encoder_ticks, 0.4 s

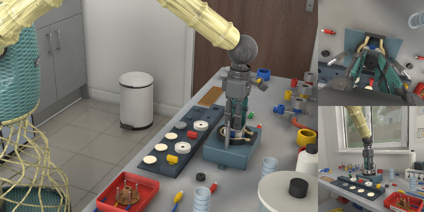R joints 129 7 1 76 -6 -54 28, 901 -300 116, 0 0 -100, -50 -87 0, 32. Torso joints 554. Camera 680 -1482 747, -1 90 -45, 100 2 1
3521,2128,2055,2908,1977,1437,2372,32,554

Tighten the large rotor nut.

3520,2082,1994,2908,2071,1438,2605,25,554
